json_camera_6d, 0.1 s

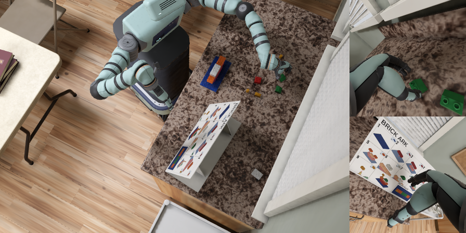R -50 -73 1697, 5 32 95, 69 68 -26, 81, tips 13 -10 103, 18 89 104, 3 90 105. L 567 -219 1973, 19 51 84, -82 55 -15, 47, tips 12 -9 104, 18 -69 105, 3 -68 105. Base. Camera 1870, -5 -32 -95
{"right": {"position": [-0.050, -0.073, 1.697], "rotation": [0.727, -0.661, 0.188, 0.685, 0.679, -0.263], "gripper": 0.081, "thumb": [0.013, -0.010, 0.103], "index": [0.018, 0.089, 0.104], "middle": [0.003, 0.090, 0.105]}, "left": {"position": [0.567, -0.219, 1.973], "rotation": [0.539, 0.658, -0.525, -0.820, 0.551, -0.151], "gripper": 0.047, "thumb": [0.012, -0.009, 0.104], "index": [0.018, -0.069, 0.105], "middle": [0.003, -0.068, 0.105]}, "base": [0.000, 0.000, 0.000]}

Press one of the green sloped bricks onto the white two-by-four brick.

{"right": {"position": [-0.050, -0.073, 1.697], "rotation": [0.727, -0.660, 0.189, 0.685, 0.679, -0.264], "gripper": 0.081, "thumb": [0.013, -0.010, 0.103], "index": [0.018, 0.089, 0.104], "middle": [0.003, 0.090, 0.105]}, "left": {"position": [0.568, -0.219, 1.972], "rotation": [0.543, 0.652, -0.529, -0.814, 0.562, -0.143], "gripper": 0.047, "thumb": [0.012, -0.009, 0.104], "index": [0.018, -0.069, 0.105], "middle": [0.003, -0.069, 0.105]}, "base": [0.000, 0.000, 0.000]}
